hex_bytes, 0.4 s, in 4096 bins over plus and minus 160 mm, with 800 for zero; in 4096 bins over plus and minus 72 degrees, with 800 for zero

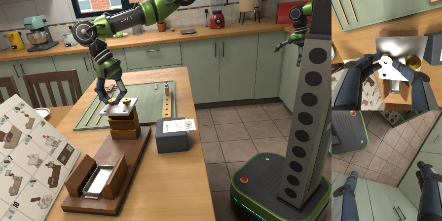R 646 431 1304, -25 91 34, -54 -42 73, 126, tips 0 -75 146, 12 74 147, -12 74 147. L -233 339 753, -14 99 5, 94 15 -30, 19, tips 0 18 144, 12 -19 146, -12 -17 145. Base. Camera 1386, -5 47 88, 99 11 0

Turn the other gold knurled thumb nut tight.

8087FE7FE8008008000008008008008008008008008008007EC8007F47ED882BAAF9E80080E81180082B7F58007EF814800800800
